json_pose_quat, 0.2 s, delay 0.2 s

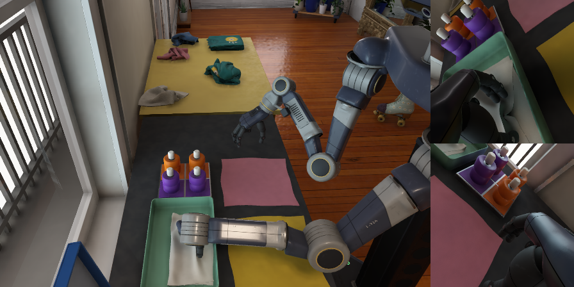R 404 -290 103, 0 0 -100, 99 16 0, 70, tips 15 4 124, 24 90 126, 6 89 125, -10 40 66, -22 39 59. L 600 94 23, 0 0 -100, -13 99 0, 53, tips 15 -13 124, 24 -80 125, 6 -81 125, -10 -41 66, -22 -39 60. Base. Camera 579 713 848, -4 -80 -60, -100 5 0
{"right": {"position": [0.404, -0.290, 0.103], "rotation": [0.000, -0.650, -0.760, 0.000], "gripper": 0.070, "thumb": [0.015, 0.004, 0.124], "index": [0.024, 0.090, 0.126], "middle": [0.006, 0.089, 0.125], "ring": [-0.010, 0.040, 0.066], "little": [-0.022, 0.039, 0.059]}, "left": {"position": [0.600, 0.094, 0.023], "rotation": [0.002, 0.065, -0.998, 0.001], "gripper": 0.053, "thumb": [0.015, -0.013, 0.124], "index": [0.024, -0.080, 0.125], "middle": [0.006, -0.081, 0.125], "ring": [-0.010, -0.041, 0.066], "little": [-0.022, -0.039, 0.060]}, "base": [0.000, 0.000, 0.000]}

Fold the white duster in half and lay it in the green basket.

{"right": {"middle": [0.006, 0.090, 0.125], "little": [-0.021, 0.039, 0.058]}, "left": {"position": [0.599, 0.094, 0.018], "index": [0.024, -0.081, 0.125], "middle": [0.007, -0.081, 0.125], "ring": [-0.010, -0.041, 0.065], "little": [-0.021, -0.039, 0.059]}}
